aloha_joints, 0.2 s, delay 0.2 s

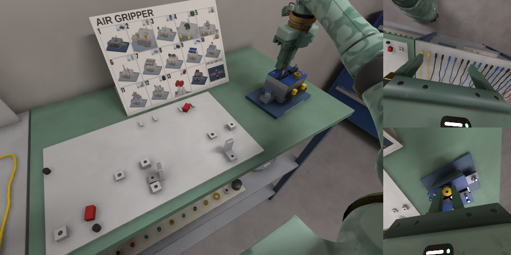R joints 74 60 -36 59 116 -139 -131, 515 -579 985, 1 1 -100, -12 -99 -1, 21. L joints 37 146 -23 131 162 -85 32, 268 410 1123, 0 0 -100, 0 100 0, 110. Torso joints 285. Base. Head -29 49. Camera 156 -38 1318, 58 -32 -75, -48 -88 0
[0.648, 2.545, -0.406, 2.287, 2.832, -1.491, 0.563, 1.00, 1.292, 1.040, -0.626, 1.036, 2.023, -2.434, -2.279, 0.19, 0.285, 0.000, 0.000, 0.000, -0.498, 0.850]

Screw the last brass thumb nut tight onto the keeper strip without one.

[0.648, 2.546, -0.405, 2.287, 2.832, -1.491, 0.563, 1.00, 1.337, 1.061, -0.719, 1.025, 2.043, -2.376, -1.736, 0.00, 0.285, 0.000, 0.000, 0.000, -0.498, 0.850]
